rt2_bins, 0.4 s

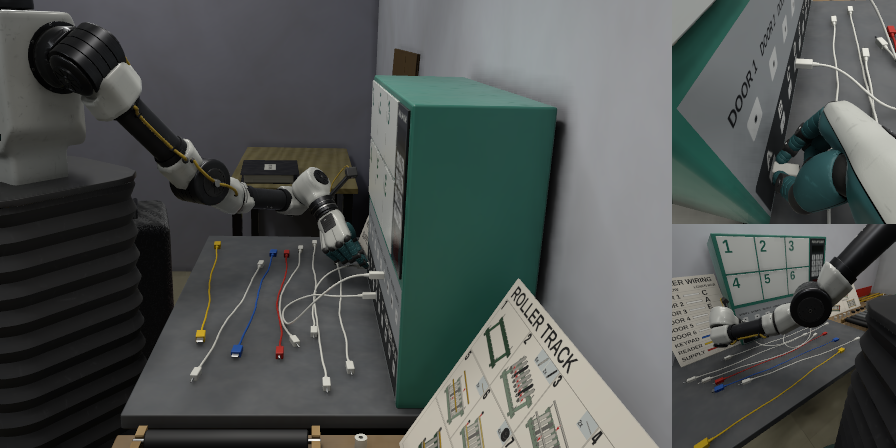R 522 -426 874, 40 -50 -77, -85 -52 -10, 0, tips 12 40 122, 16 61 125, 7 45 62, -10 43 56, -22 42 51. Base. Camera -676 -1223 1386, 77 57 -28, 60 -80 2

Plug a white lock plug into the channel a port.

0 124 131 127 119 142 149 255 127 118 135 126 137 135 128 128 128 128 128 128 128 128 128 128 128 128
